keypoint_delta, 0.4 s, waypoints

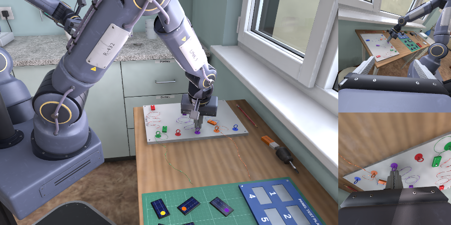R 99 473 728, 5 95 30, -98 0 18, 1. L -277 250 960, 72 38 -59, -51 -29 -81, 110. Camera 500, 0 50 86, 100 0 0

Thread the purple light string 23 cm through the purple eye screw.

R500500500524500496475500505 L500500500500500500500500500
